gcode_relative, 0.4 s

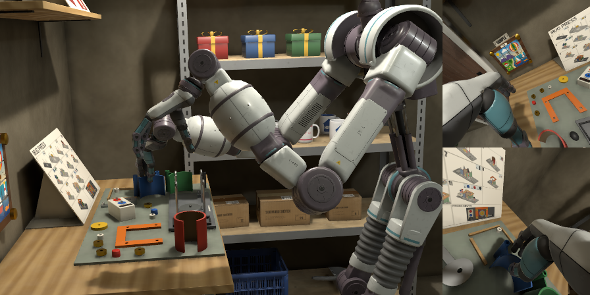R 795 -330 87, 3 -6 -100, 46 -89 7, 26, tips 21 35 153, 33 81 155, 9 81 155. L 703 218 308, 0 1 -100, -98 -19 0, 119, tips 21 14 152, 30 -130 154, 6 -130 154. Base. Camera 656 1652 623, -7 -97 -22, -100 8 -3

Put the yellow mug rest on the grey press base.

T1 G91 G1 X-0.2 Y-0.1 Z-1.6 A0.0 B0.0 C0.0 S20.8
T1 M100 (thumb) -0.1 3.8 -0.1
T1 M100 (index) -0.6 -4.0 0.5
T1 M100 (middle) 0.0 -3.4 0.7
